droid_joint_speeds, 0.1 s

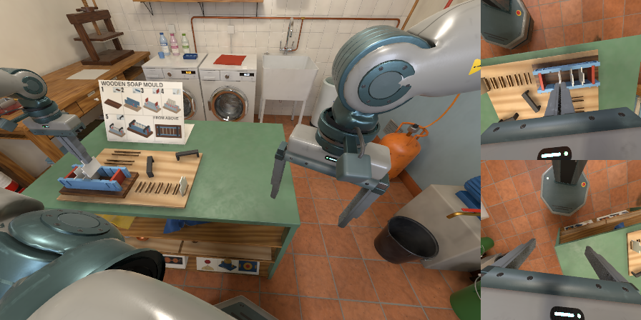R joints 127 14 -100 126 -59 70 -76, 362 13 1118, 0 0 -100, 0 100 0, 128. L joints 31 124 -61 105 115 -62 8, 256 728 1009, 0 0 -100, -42 91 0, 3. Torso joints 710. Camera 125 42 1438, 63 34 -70, 47 -88 0

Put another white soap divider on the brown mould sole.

[0.00, 0.00, 0.00, 0.00, 0.00, 0.00, 0.00, 0.00, 0.00, 0.00, -0.01, 0.01, -0.01, 0.01, 0.00, 1.00, 0.000]
